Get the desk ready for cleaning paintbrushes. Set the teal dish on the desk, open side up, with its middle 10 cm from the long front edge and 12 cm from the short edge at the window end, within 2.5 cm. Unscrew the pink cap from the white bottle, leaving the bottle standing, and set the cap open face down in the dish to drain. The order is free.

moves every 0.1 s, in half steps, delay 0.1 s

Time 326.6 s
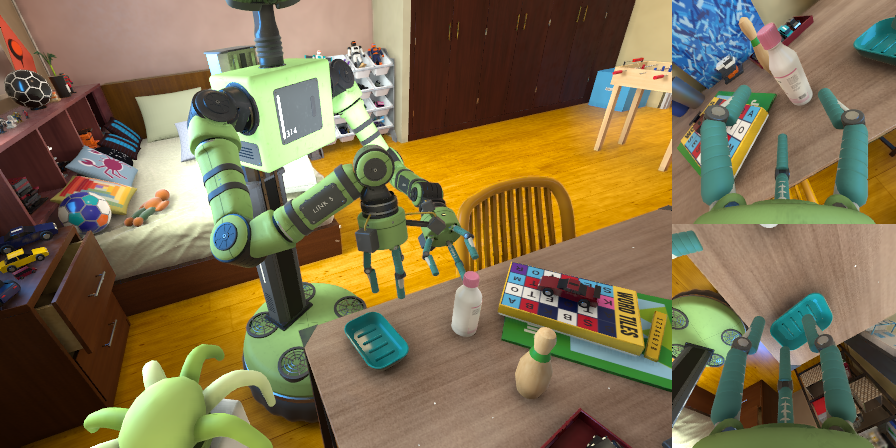C532 R520611372510597480540478411050e452586381 L554620388509527404400500491083e533610511

R606432488516508506500 L499506477
R600448488516508506500 L498506469
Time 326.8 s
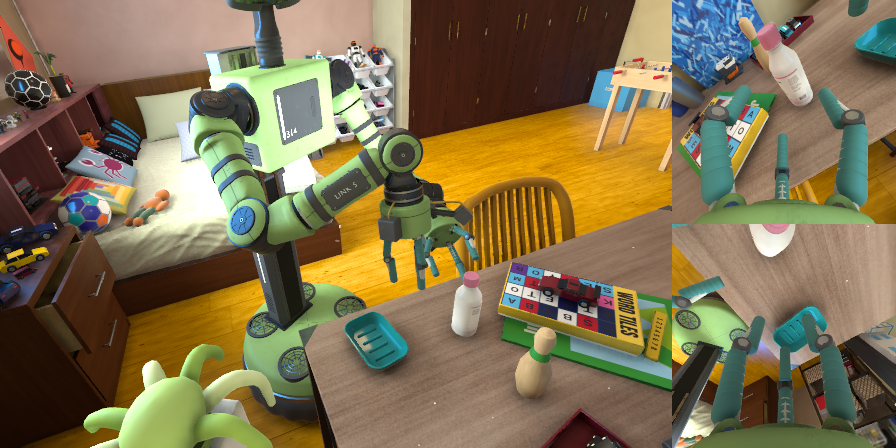C532 R529605370507599484537483409050e462579380 L555620388509527404400500491083e533610510

R593464490514508505500 L500508465
R584482490514510505500 L500508465
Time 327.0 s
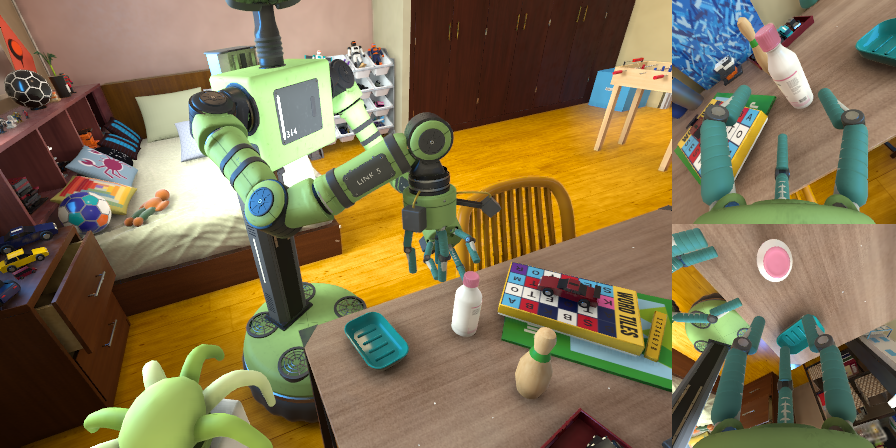C532 R537600369504599489536488407050e471571382 L554621385509527404400500491083e533610508

R575494492514510505500 L500508467
R558500493513508504500 L500506473
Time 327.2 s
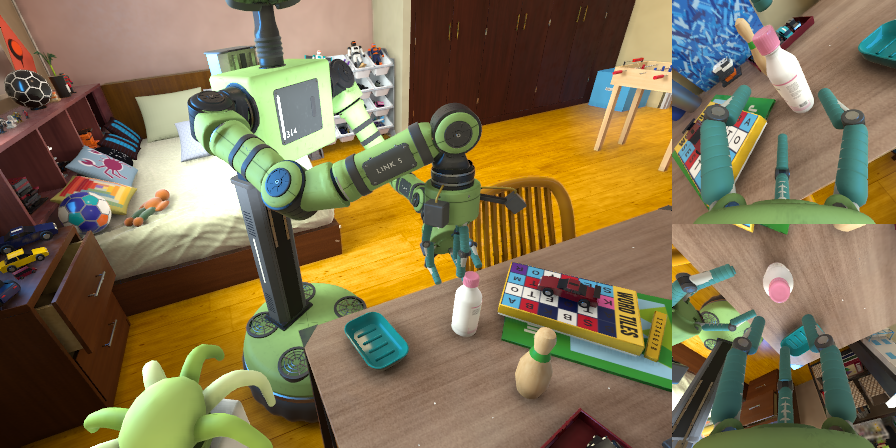C532 R544597368502600493533493406050e479565386 L554622382509527404400500491083e533609505

R539504495509506502500 L500506479
R524504497
